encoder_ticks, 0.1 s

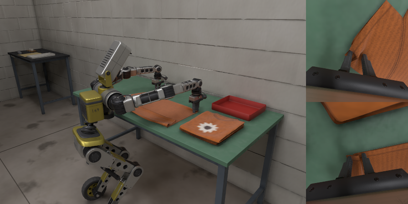R joints 103 21 -115 39 -67 87 -88, 613 -251 815, 1 0 -100, -97 -24 -1, 27. L joints 100 23 -107 37 106 -90 -63, 613 275 815, 0 0 -100, -97 -24 0, 27. Torso joints 218. Base. Camera -435 -1466 1506, 46 81 -36, 86 -50 -2
3221,2282,745,2494,1286,3039,1042,27,3191,2308,833,2472,3250,1024,1329,27,218,0,0,2048

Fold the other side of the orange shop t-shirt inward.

3224,2296,745,2517,1287,3037,1050,20,3191,2321,836,2495,3252,1026,1339,20,218,0,0,2048
